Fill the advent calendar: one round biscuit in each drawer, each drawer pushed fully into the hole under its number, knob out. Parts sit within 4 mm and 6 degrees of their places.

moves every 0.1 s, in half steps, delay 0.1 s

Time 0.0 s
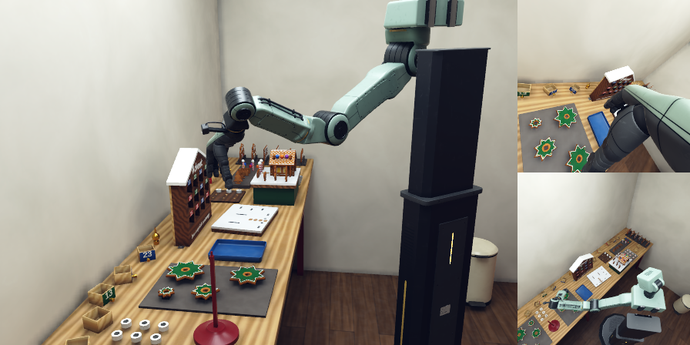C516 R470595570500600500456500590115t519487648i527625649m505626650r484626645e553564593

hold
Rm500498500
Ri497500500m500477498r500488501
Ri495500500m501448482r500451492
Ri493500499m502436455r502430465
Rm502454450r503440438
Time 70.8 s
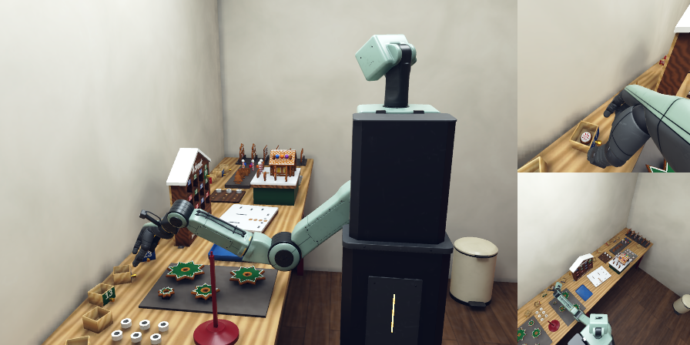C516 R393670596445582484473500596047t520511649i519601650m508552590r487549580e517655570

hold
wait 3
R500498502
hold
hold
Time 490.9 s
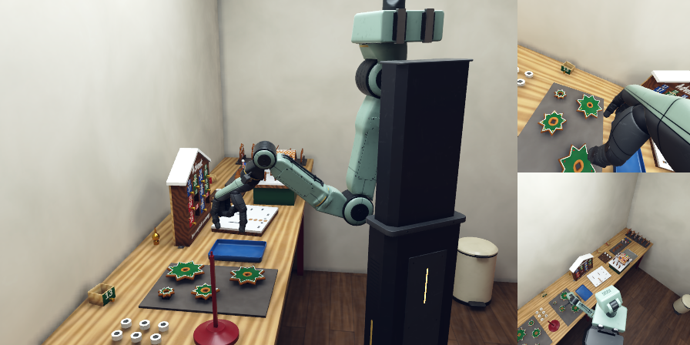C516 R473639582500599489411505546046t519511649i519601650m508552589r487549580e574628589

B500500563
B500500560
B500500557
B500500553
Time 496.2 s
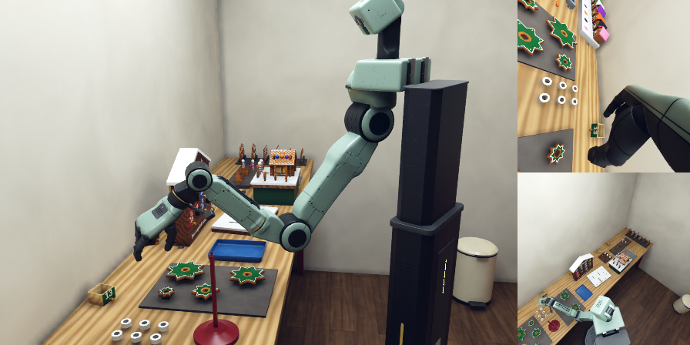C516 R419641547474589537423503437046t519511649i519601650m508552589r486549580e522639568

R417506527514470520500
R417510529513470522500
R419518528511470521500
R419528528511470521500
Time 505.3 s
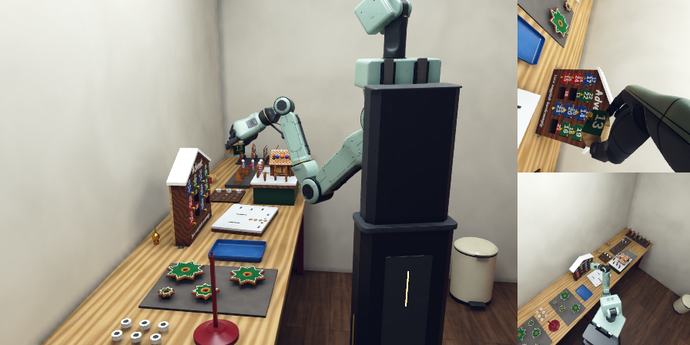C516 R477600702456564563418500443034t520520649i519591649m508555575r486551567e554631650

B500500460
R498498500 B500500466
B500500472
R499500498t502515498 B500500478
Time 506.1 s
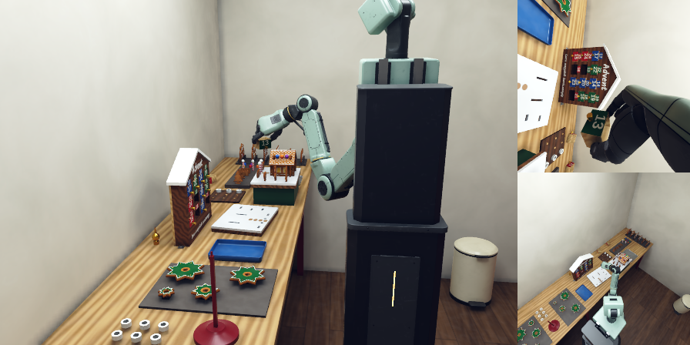C516 R503599721468564570409500459034t519520649i519591650m508555575r486551567e568631656

B510500501
B516500501
B521500500
B527500500
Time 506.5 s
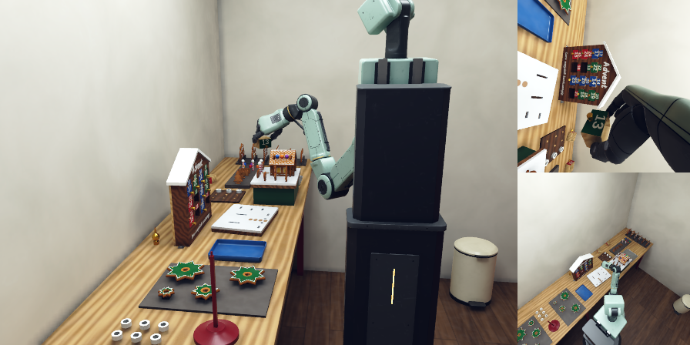C516 R503599725468564570409500459034t519520649i519591650m508555575r486551567e568631660

B532500500
B537500500
B541500500
B546500499
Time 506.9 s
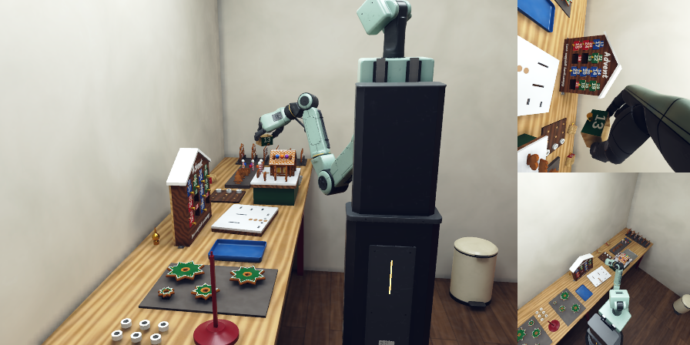C516 R505599739468564570409500459034t519520649i519591650m508555575r486551567e571631674

B550500499
B553500499
B556500500
B558500500
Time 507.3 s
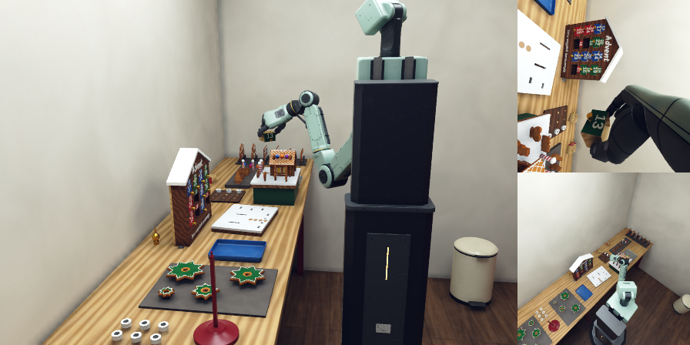C516 R509599761468564570409500459034t519520649i519591650m508555575r486551567e574631696

B560500500
B562500499
B563500499
B564500499
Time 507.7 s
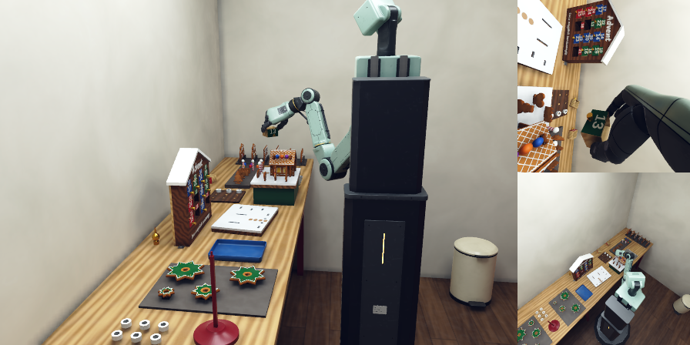C516 R513599788468564570409500459034t519520649i519591650m508555575r486551567e578631722

B564500499
B563500500
B562500500
B561500499
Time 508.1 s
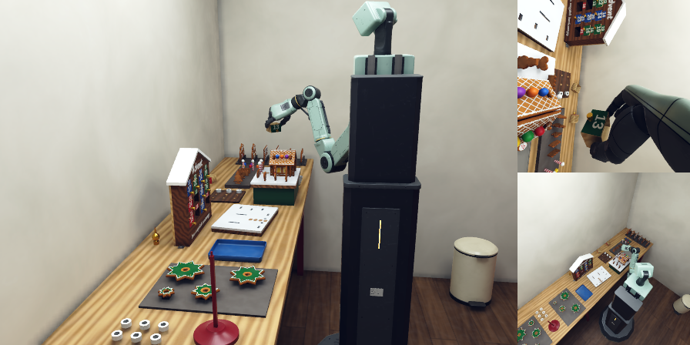C516 R518600816469564570409500459034t519520649i519591650m508555575r486551567e583631751

B559500499
B556500500
B553500500
B550500499
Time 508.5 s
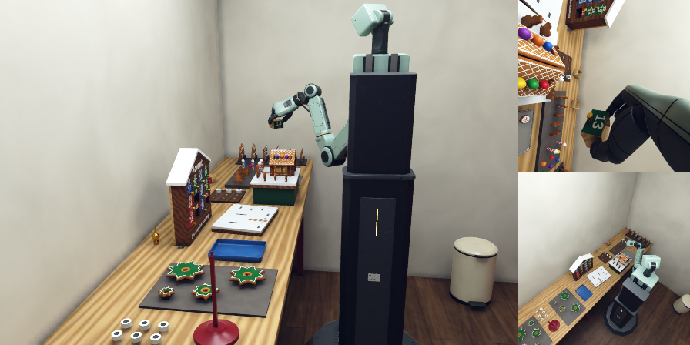C516 R522600843469564570409500459034t519520649i519591650m508555575r486551567e587631777

B545500499
B541500500
B537500500
B532500500
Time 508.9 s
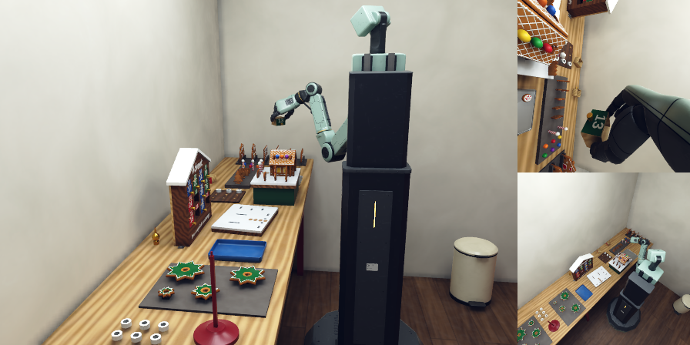C516 R526600864469565570409500459034t519520649i519591650m508555575r486551567e591631798

B527500500
Rt502516498 B522500500
B516500500
B510500500
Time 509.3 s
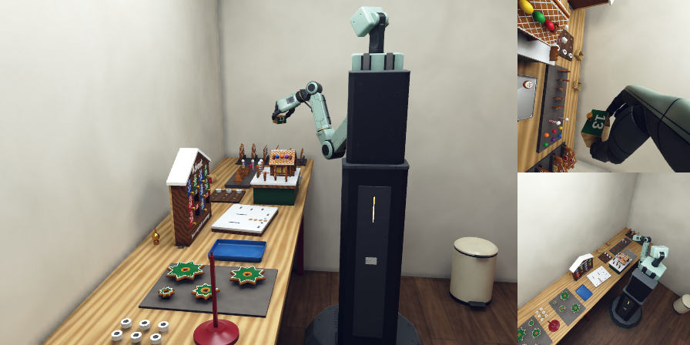C516 R528600876469565570409500459034t519520649i519591650m508555575r486551567e593631810

hold
hold
hold
hold
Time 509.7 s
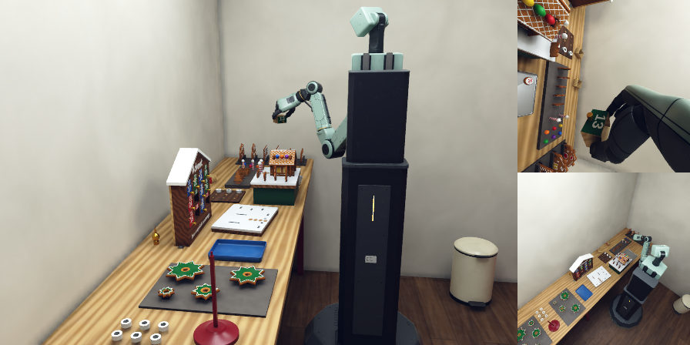C516 R528600878469564570409500459034t520520649i519592650m508555575r486551567e593631813

hold
R505510505500498500500
R508520508500496500500
R515536516500492500500
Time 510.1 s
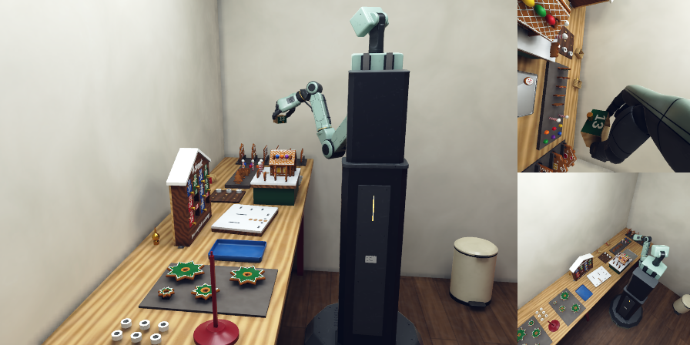C516 R528600879468564570409500459034t520520649i519592650m508555575r486551567e594632812

R523552524500490500500
R529568534500488500500
R534578539500484500500
R536582540500482500500
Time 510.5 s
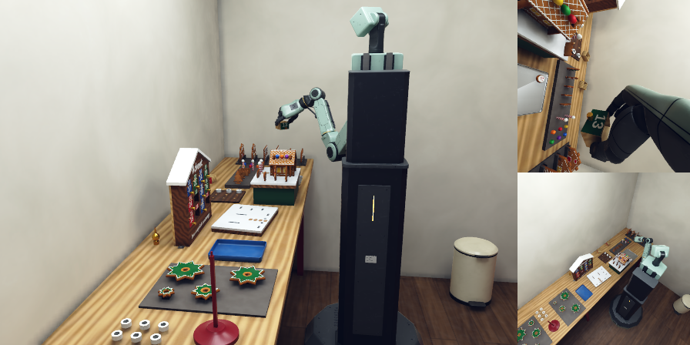C516 R533611884463564567412500452034t520520649i519592650m508555575r486551567e600635811

R536582538500484500500
R534582537500484500500
R534582539500484500500
R535582542500484500500
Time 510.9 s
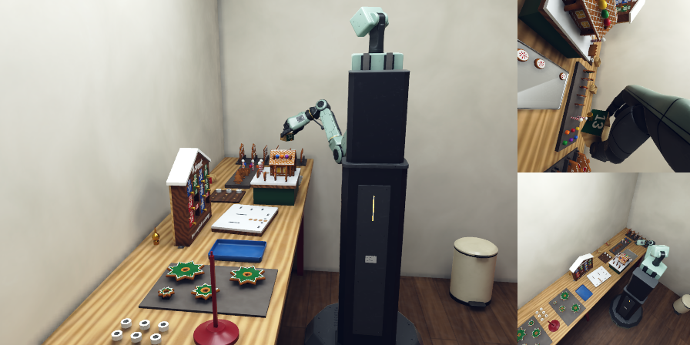C516 R540630892454564561420500441034t520520649i519592650m508555575r486551567e608638810

R536582540500484498500
R536580540500484498500
R534578539500484498500
R532576537500484498500
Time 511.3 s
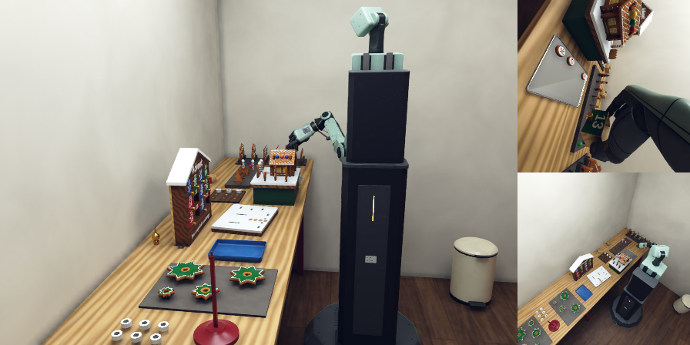C516 R547649901447564555428500431034t520520649i519592650m508555575r486551567e613636814

R527568531500486500500
R519554521500492500500
R512540511500496498500
R505530503
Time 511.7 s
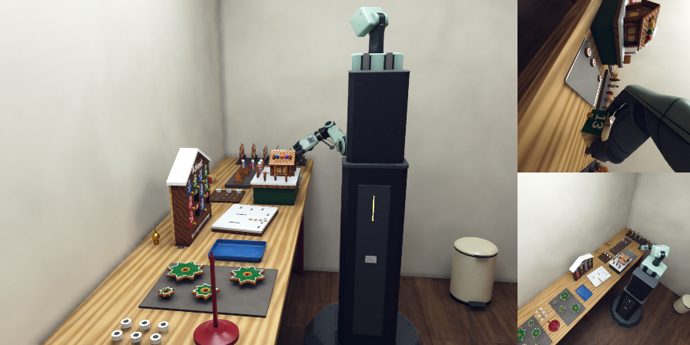C516 R553664908441564549436499423034t520520649i519592650m508555575r486551567e615630821

R502522500
R500510500
hold
hold
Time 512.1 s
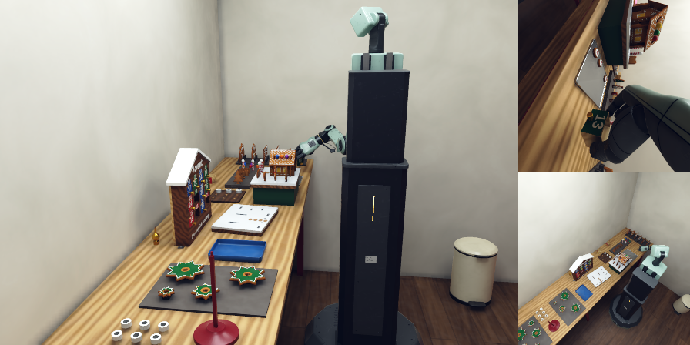C516 R554669908441564549436500423034t520520649i519592650m508555575r486551567e616629821

hold
R500508498
R500516500
R500528500500498502500
R499536498
